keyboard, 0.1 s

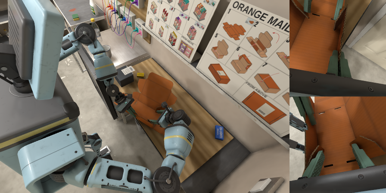R 57 782 381, -57 71 41, 58 0 81, 66. L -71 785 394, 58 71 -41, -57 -1 -82, 3. Base. Camera 1713, -1 83 56, 100 1 0

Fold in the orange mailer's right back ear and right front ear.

R> a1 z25 L> x3
